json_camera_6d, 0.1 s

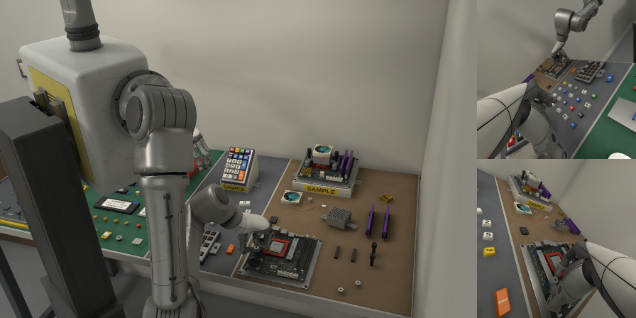R 51 251 1234, 10 86 50, 95 -23 21, 8, tips 17 33 122, 20 66 124, 7 48 68, -11 47 61. L -161 8 1483, 8 86 51, -76 -28 59, 104, tips 9 10 133, 25 -112 135, 7 -113 135, -11 -113 131. Base. Camera 880, -7 -86 -51
{"right": {"position": [0.051, 0.251, 1.234], "rotation": [-0.298, -0.456, 0.839, 0.950, -0.229, 0.213], "gripper": 0.008, "thumb": [0.017, 0.033, 0.122], "index": [0.020, 0.066, 0.124], "middle": [0.007, 0.048, 0.068], "ring": [-0.011, 0.047, 0.061]}, "left": {"position": [-0.161, 0.008, 1.483], "rotation": [-0.646, 0.430, -0.631, -0.760, -0.278, 0.588], "gripper": 0.104, "thumb": [0.009, 0.010, 0.133], "index": [0.025, -0.112, 0.135], "middle": [0.007, -0.113, 0.135], "ring": [-0.011, -0.113, 0.131]}, "base": [0.000, 0.000, 0.000]}

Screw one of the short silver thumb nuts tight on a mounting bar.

{"right": {"position": [0.051, 0.249, 1.235], "rotation": [-0.745, -0.290, 0.601, 0.661, -0.443, 0.606], "gripper": 0.010, "thumb": [0.017, 0.033, 0.122], "index": [0.019, 0.071, 0.123], "middle": [0.007, 0.046, 0.077], "ring": [-0.011, 0.043, 0.068]}, "left": {"position": [-0.161, 0.008, 1.484], "rotation": [-0.646, 0.429, -0.631, -0.759, -0.278, 0.588], "gripper": 0.104, "thumb": [0.009, 0.010, 0.133], "index": [0.025, -0.112, 0.135], "middle": [0.007, -0.113, 0.135], "ring": [-0.011, -0.113, 0.131]}, "base": [0.000, 0.000, 0.000]}
